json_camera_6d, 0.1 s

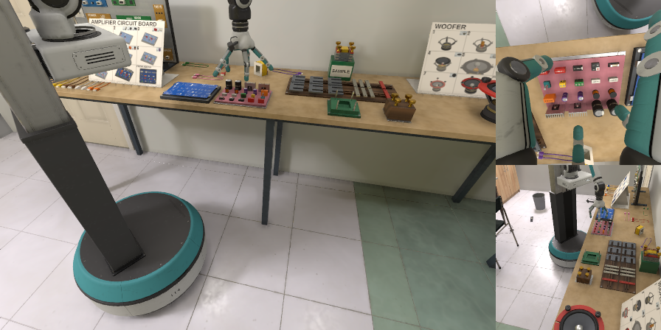R -26 -376 983, 1 78 63, -30 -60 75, 121, tips 0 -67 147, 113 -36 129, 41 56 147, -41 56 147, -113 -36 129. Base. Camera 1239, -1 -78 -63
{"arm": {"position": [-0.026, -0.376, 0.983], "rotation": [-0.955, 0.194, -0.227, -0.298, -0.596, 0.745], "gripper": 0.121, "thumb": [0.000, -0.067, 0.147], "index": [0.113, -0.036, 0.129], "middle": [0.041, 0.056, 0.147], "ring": [-0.041, 0.056, 0.147], "little": [-0.113, -0.036, 0.129]}, "base": [0.000, 0.000, 0.000]}

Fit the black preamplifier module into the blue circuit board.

{"arm": {"position": [-0.026, -0.367, 0.989], "rotation": [-0.969, 0.161, -0.188, -0.248, -0.605, 0.757], "gripper": 0.103, "thumb": [0.000, -0.061, 0.147], "index": [0.113, -0.036, 0.129], "middle": [0.034, 0.047, 0.147], "ring": [-0.034, 0.047, 0.147], "little": [-0.113, -0.036, 0.129]}, "base": [0.000, 0.000, 0.000]}
